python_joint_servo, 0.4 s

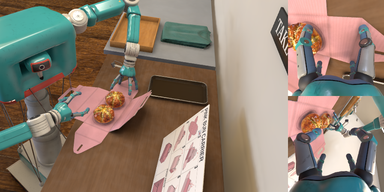R joints 43 45 -51 115 116 -38 -54, 351 1 145, -14 97 -22, 2 23 97, 93, tips 0 -53 123, 53 0 123, 0 53 123, -53 0 123. L joints 62 96 -86 130 -89 42 -164, 331 329 31, 10 -34 -94, -87 42 -25, 126, tips 0 73 123, 73 0 123, 0 -73 123, -73 0 123. Torso joints 402. Base. Camera 1077 -527 975, -44 61 -66, 77 63 8
right.servo_j([0.747, 0.778, -0.883, 2.011, 2.019, -0.666, -0.936])
right.gripper.move(0.093)
right.move_thumb(0.000, -0.053, 0.123)
right.move_index(0.053, 0.000, 0.123)
right.move_middle(0.000, 0.053, 0.123)
right.move_ring(-0.053, 0.000, 0.123)
left.servo_j([1.084, 1.669, -1.500, 2.275, -1.557, 0.738, -2.855])
left.gripper.move(0.126)
left.move_thumb(0.000, 0.073, 0.123)
left.move_index(0.073, 0.000, 0.123)
left.move_middle(0.000, -0.073, 0.123)
left.move_ring(-0.073, 0.000, 0.123)
torso.move(0.402)
base.move(0.000, 0.000, 0.000)

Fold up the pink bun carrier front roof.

right.servo_j([0.476, 0.845, -0.912, 2.213, 2.051, -0.543, -0.942])
left.servo_j([1.054, 1.669, -1.513, 2.262, -1.556, 0.681, -2.898])
left.move_thumb(0.000, 0.071, 0.124)
left.move_index(0.072, 0.000, 0.123)
left.move_middle(0.000, -0.074, 0.123)
left.move_ring(-0.066, 0.000, 0.126)
